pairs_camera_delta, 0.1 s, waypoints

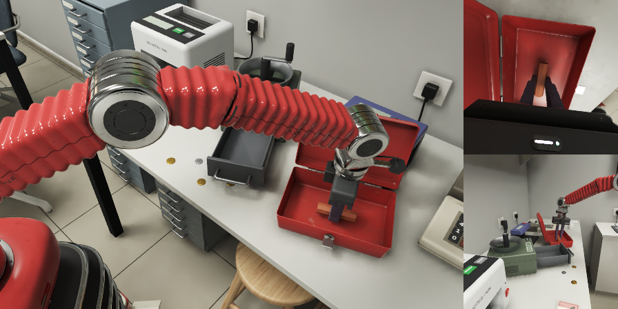R 244 134 880, 5 63 77, -35 73 -58, 23. Camera 1479, 0 -73 -68

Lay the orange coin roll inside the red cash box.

position x=+0 y=+4 z=+4 rotation rx=+0.0 ry=+0.1 rz=-0.1 grip=-23
